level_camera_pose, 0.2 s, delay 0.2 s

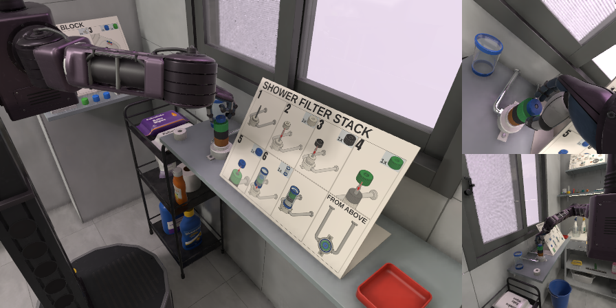R -35 452 828, 0 100 1, 89 0 46, 40, tips 12 13 105, 20 66 105, 5 66 106, -8 34 55, -18 33 50. Base. Camera 587, 0 58 81, 100 1 0
R491613457500600501589500546040t500500500i500500500m500500500r500500500l500500500 B500500500

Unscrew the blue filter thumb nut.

R492613457499600500597501475040i500501500m499501500l501500499
